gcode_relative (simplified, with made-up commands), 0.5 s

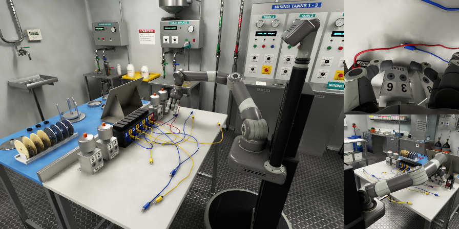R 678 -228 49, 15 9 -98, -21 98 6, 40, tips 0 -33 158, 30 124 157, 0 30 160, -30 124 157. Base. Camera 48 1048 668, 41 -81 -42, -90 -45 -2

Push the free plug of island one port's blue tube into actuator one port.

G91 G1 X-0.7 Y-0.2 Z-32.6 A0.0 B0.0 C0.0 S39.7
